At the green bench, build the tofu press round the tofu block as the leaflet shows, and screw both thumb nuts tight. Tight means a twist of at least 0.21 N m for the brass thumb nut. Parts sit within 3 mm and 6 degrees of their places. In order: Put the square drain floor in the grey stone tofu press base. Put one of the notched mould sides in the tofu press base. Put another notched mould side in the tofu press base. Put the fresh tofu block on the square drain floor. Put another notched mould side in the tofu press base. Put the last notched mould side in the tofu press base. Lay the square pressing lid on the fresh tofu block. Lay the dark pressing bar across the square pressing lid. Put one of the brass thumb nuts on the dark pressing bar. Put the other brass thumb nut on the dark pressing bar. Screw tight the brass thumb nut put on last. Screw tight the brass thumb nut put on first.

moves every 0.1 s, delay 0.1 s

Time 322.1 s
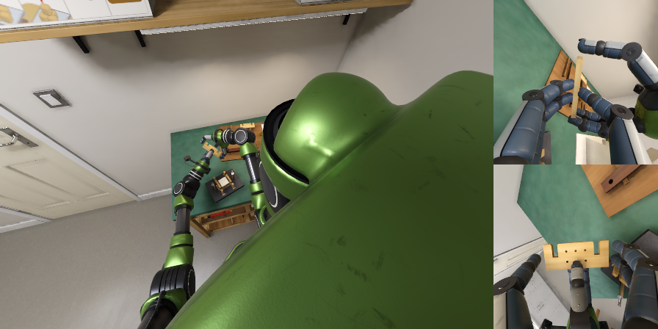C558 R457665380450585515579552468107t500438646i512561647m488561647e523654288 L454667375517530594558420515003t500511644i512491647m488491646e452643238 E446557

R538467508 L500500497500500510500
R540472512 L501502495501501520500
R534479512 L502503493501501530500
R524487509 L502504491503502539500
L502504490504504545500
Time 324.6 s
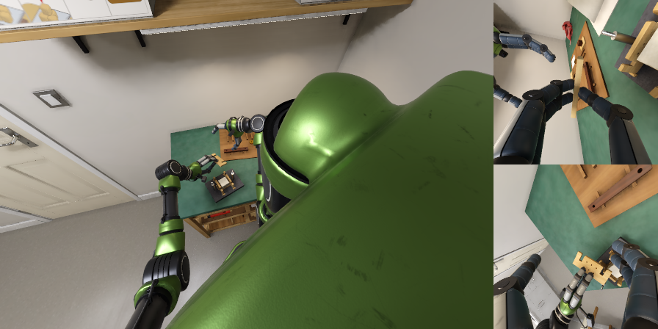C558 R473653385450585515579552468107t500438646i512561647m488561647e523654294 L460670363570533563475594478003t500511644i512491646m488491646e447635249 E446557

L505498494509537532500
L505498494509537532500
L506498493508537532500
L506498493507537532500
L506498493507537532500
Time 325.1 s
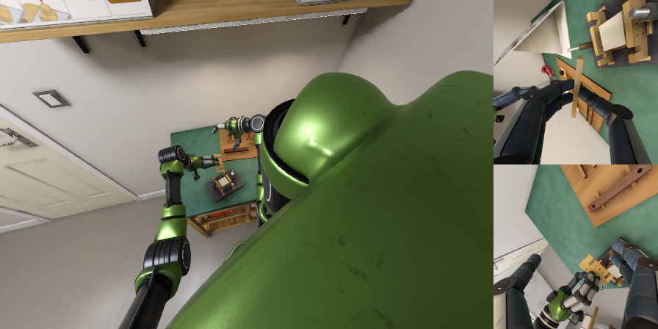C558 R473653385450585515579552468107t500438646i512561647m488561647e523654294 L462670360574560530434574513003t500511644i512491646m488491646e449629257 E446557

L506499492506536533500
L507500491506535534500
L508500491505534535500
L508500490504534536500
L508502489504533536500
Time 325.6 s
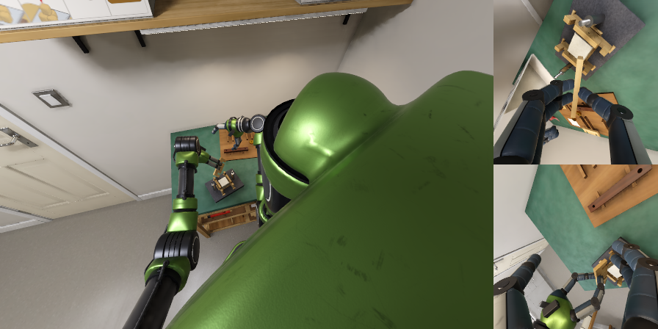C558 R473653385450585515579552468107t500438646i512561647m488561647e523654294 L464671357547588505424538553003t500511644i512491646m488491646e458628259 E446557

L507506489503530535500
L506511490503525531500
L505515492503519524500
L503519494502512516500
L501516496
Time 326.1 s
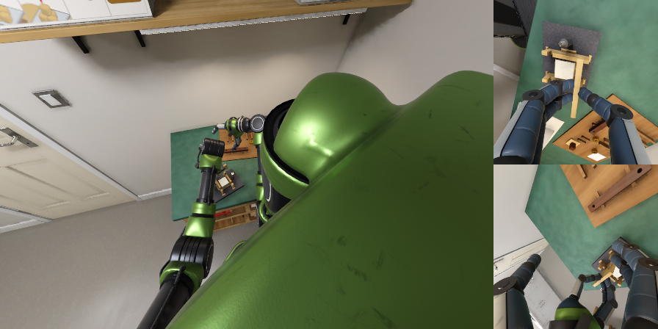C558 R473653385450585515579552468107t500438646i512561647m488561647e523654294 L465675354506600498440505580003t500511644i512491646m488491646e466632255 E446557

L500510498
hold
hold
hold
hold
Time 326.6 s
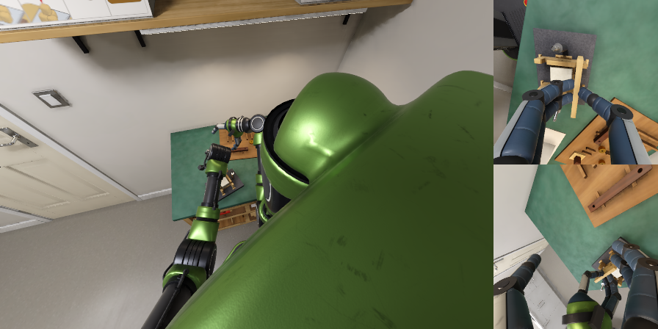C558 R473653385450585515579552468107t500438646i512561647m488561647e523654294 L465679353501600498442502582003t500511644i512491646m488491646e467632254 E446557

L501500498499500500500
L501501498497500499500
L501503499497500498500
L501505499
L500506499
L500506499
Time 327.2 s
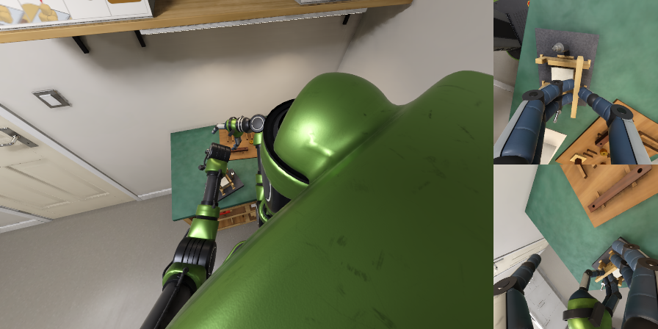C558 R473653385450585515579552468107t500438646i512561647m488561647e523654294 L466680353503600495443506582003t500511644i512491646m488491646e466631256 E446557

L500507498
L500507498
L500507498
L500507499500500500500
L500507499
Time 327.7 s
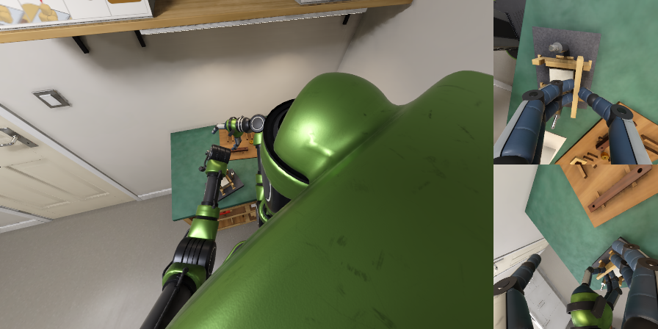C558 R473653385450585515579552468107t500438646i512561647m488561647e523654294 L466683353503600495443506582003t500511644i512491646m488491646e466631255 E446557

L500507499
L500506499
L500506499
L501507498
L501507498
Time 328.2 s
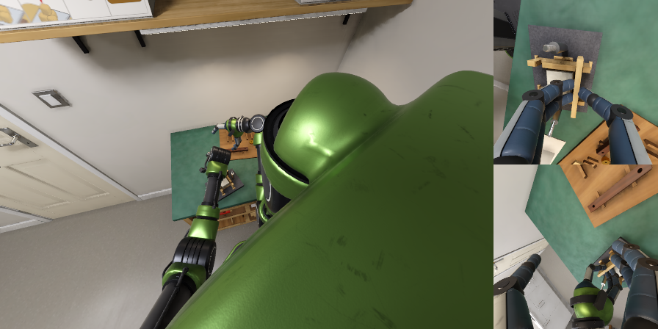C558 R473653385450585515579552468107t500438646i512561647m488561647e523654294 L466686353503600495442506582003t500511644i512491646m488491646e466631256 E446557

L501506498
hold
L500501499
hold
hold
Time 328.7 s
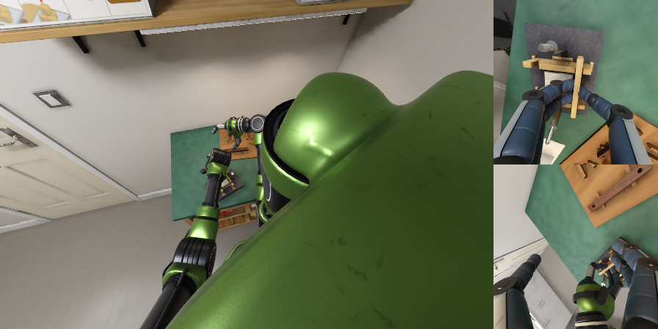C558 R473653385450585515579552468107t500438646i512561647m488561647e523654294 L466689353503600495442506582003t500511644i512491646m488491646e466631255 E446557

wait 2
Lt500494498i500507497m500506498
Lt500499500i500501500m500501500
Lt500501500i500499500m500499500
Lt500502500i500497500m500498500
Lt500503499i500496499m500496499
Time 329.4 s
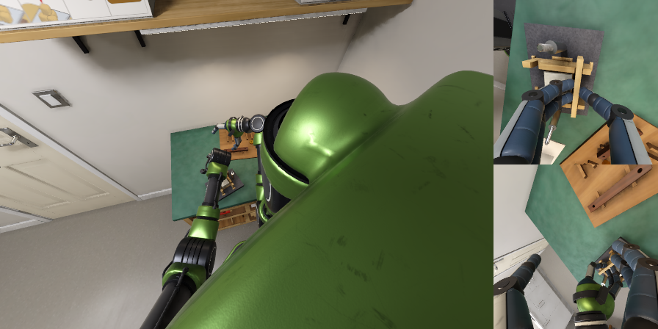C558 R473653385450585515579552468107t500438646i512561647m488561647e523654294 L466689353503600495442506582006t500513645i512489647m488489647e466631255 E446557

Lt500504500i500496500
Lt500503500i500495500m500495500
hold
hold
hold
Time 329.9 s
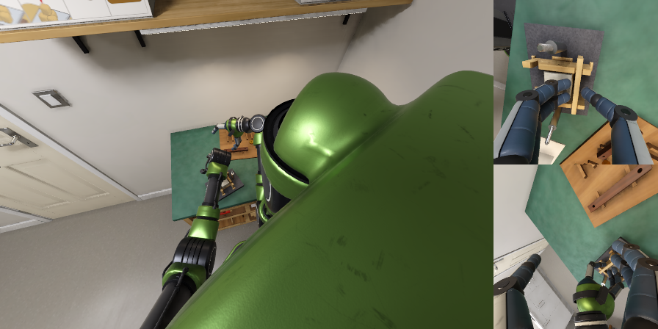C558 R473653385450585515579552468107t500438646i512561647m488561647e523654294 L466688353503600495442506582016t500517646i512484647m488484646e466631255 E446557

Lt500501501
hold
L500498498
L500496499
L500492499
L500488499
L500486498
L500487498
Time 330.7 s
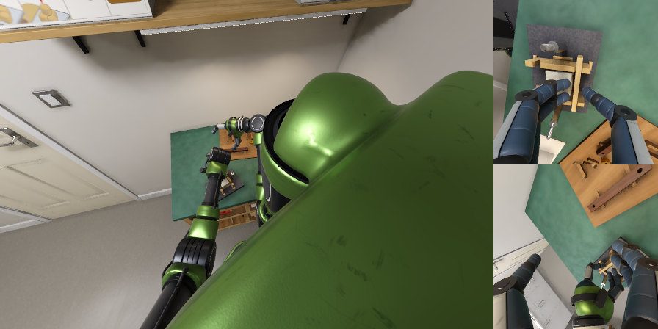C558 R473653385450585515579552468107t500438646i512561647m488561647e523654294 L466686353503600495443506582017t500518646i512484647m488484646e466631255 E446557

L500490498
L500493499
hold
hold
hold
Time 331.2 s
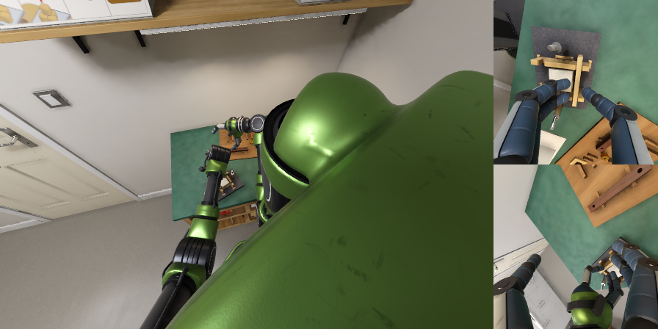C558 R473653385450585515579552468107t500438646i512561647m488561647e523654294 L466683353503600495442506582017t500518646i512484647m488484646e466631256 E446557

R504500505502499496500 L500493498
R508502514505497491500 L499486497
R515505528511494482500 L494474494
R521507540516490475500 L487463491
R524509546519487470500 L479454486
R525510547520484468500 L474451483
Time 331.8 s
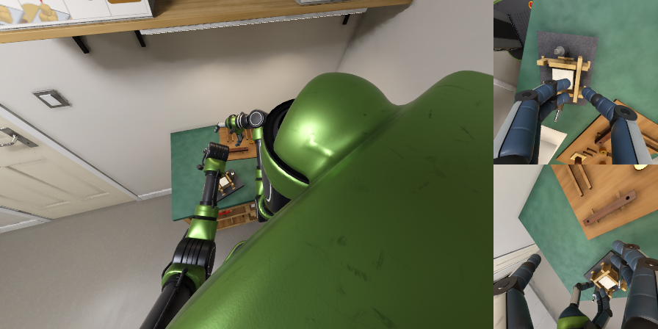C558 R476654393463590521588542477107t500438646i512561647m488561647e522653301 L464677352503600495442506582017t500518646i512484647m488484646e465632255 E446557

R522510543521481467500 L475458483
R520510540520479467500 L480468486
R517510535519477468500 L488480491
R516510532518475469500
R513511528517473470500
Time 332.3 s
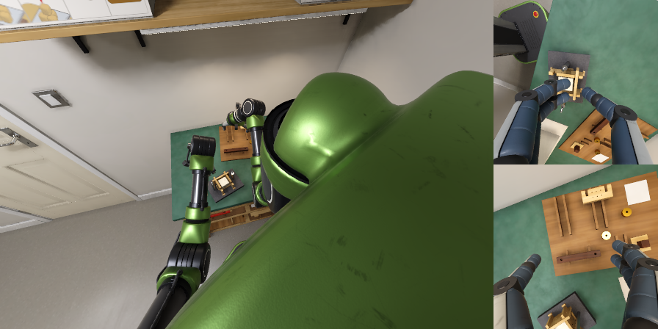C558 R487660412497590544599497512107t500438646i512561647m488561647e519649315 L455661347503600495443506582017t500518646i512484647m488484646e462633253 E446557

R512511526516471470500
R510511523514470471500
R508511520513469472500
R507510518512468473500
R507511517510467473500
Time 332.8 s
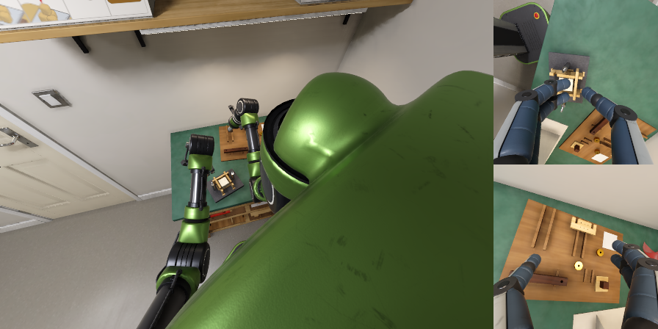C558 R491664423509576564578454544107t500438646i512561647m488561647e517648318 L455661347503600495443506582017t500518646i512484647m488484646e462633253 E446557

R506511515509466474500
R505511514508465474500
R504511512506464475500
R504510512505464475500
R503510512504464475500
